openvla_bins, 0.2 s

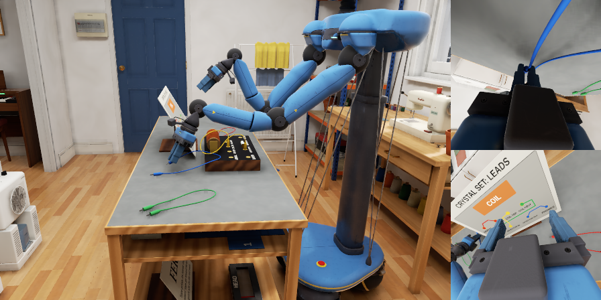R -114 -312 1688, -72 68 15, 17 -3 98, 94. L -207 36 1331, -45 89 6, 51 31 -80, 11. Base. Camera 493, 1 -95 -31

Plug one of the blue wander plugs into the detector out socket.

128 128 128 128 128 128 255 134 104 134 153 82 128 1 128 128 128
